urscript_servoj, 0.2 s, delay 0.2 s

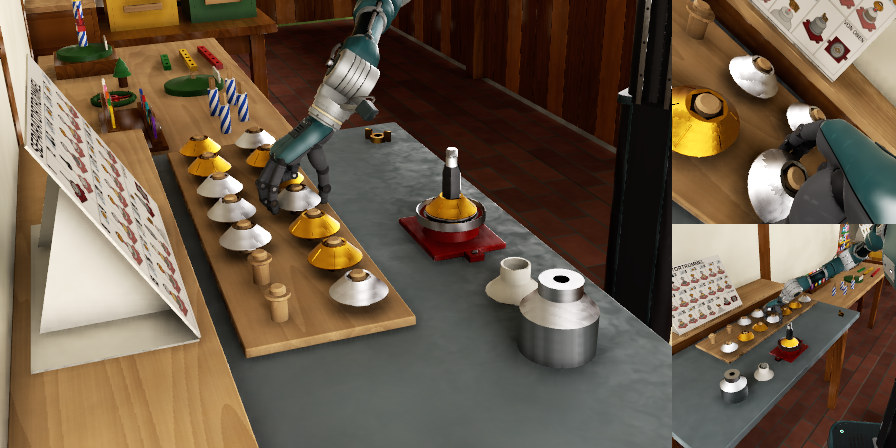R joints 25 54 -52 91 17 -53 72, 539 -334 35, 3 -2 -100, 92 -39 4, 73, tips 15 3 124, 24 90 125, 6 91 125, -10 41 64, -21 39 58. Torso joints 825. Base. Camera 1467 656 615, -65 -63 -42, -68 73 -4
servoj([0.4332, 0.9493, -0.9030, 1.5826, 0.2882, -0.9250, 1.2494])
rq_move(61)
set_thumb([0.015, 0.003, 0.124])
set_index([0.024, 0.090, 0.125])
set_middle([0.006, 0.091, 0.125])
set_ring([-0.010, 0.041, 0.064])
set_little([-0.021, 0.039, 0.058])
set_torso([0.825])
set_base([0.000, 0.000, 0.0000])

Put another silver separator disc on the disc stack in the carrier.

servoj([0.4354, 0.9621, -0.8996, 1.6039, 0.2998, -0.9354, 1.2437])
rq_move(70)
set_thumb([0.015, 0.004, 0.124])
set_index([0.024, 0.089, 0.125])
set_base([0.000, 0.000, -0.0001])
